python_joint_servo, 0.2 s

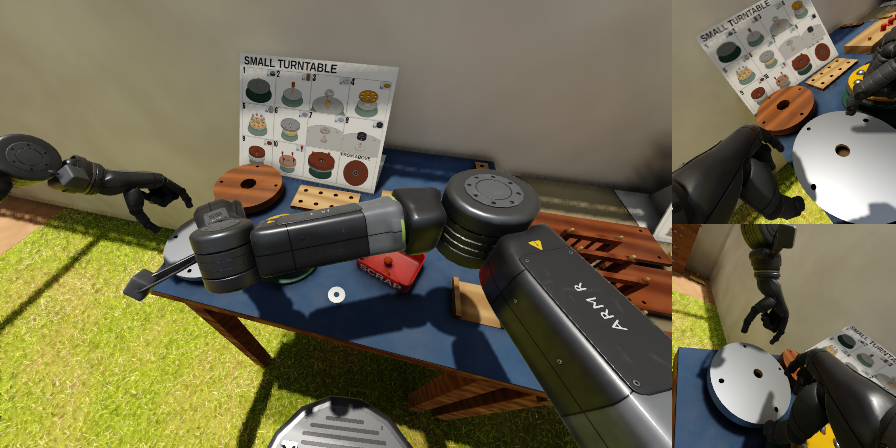R joints 95 -11 -93 96 30 -72 81, 427 267 77, 27 21 -94, 75 57 35, 47, tips 15 4 124, 15 89 124, 6 43 74, -10 41 66, -21 39 59. L joints 95 82 -86 93 111 -57 -16, 493 419 63, -9 -20 -98, -91 41 0, 47, tips 15 -5 124, 15 -89 125, 6 -43 74, -10 -40 66, -21 -39 60. Torso joints 186. Base. Head 6 40. Camera 156 12 465, 65 7 -76, 10 -100 -1
right.servo_j([1.664, -0.186, -1.621, 1.680, 0.522, -1.258, 1.406])
right.gripper.move(0.047)
right.move_thumb(0.015, 0.004, 0.124)
right.move_index(0.015, 0.089, 0.124)
right.move_middle(0.006, 0.043, 0.074)
right.move_ring(-0.010, 0.041, 0.066)
right.move_little(-0.021, 0.039, 0.059)
left.servo_j([1.656, 1.438, -1.503, 1.617, 1.943, -0.993, -0.284])
left.gripper.move(0.047)
left.move_thumb(0.015, -0.005, 0.124)
left.move_index(0.015, -0.089, 0.125)
left.move_middle(0.006, -0.043, 0.074)
left.move_ring(-0.010, -0.040, 0.066)
left.move_little(-0.021, -0.039, 0.060)
torso.move(0.186)
base.move(0.000, 0.000, 0.000)
head.move(0.099, 0.702)

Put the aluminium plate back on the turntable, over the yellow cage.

right.servo_j([1.590, -0.184, -1.625, 1.668, 0.460, -1.250, 1.378])
right.move_thumb(0.015, 0.004, 0.123)
right.move_middle(0.006, 0.043, 0.073)
left.servo_j([1.620, 1.437, -1.526, 1.619, 1.948, -0.937, -0.307])
left.move_thumb(0.015, -0.004, 0.124)
left.move_index(0.016, -0.089, 0.125)
left.move_middle(0.006, -0.043, 0.075)
left.move_little(-0.020, -0.039, 0.060)
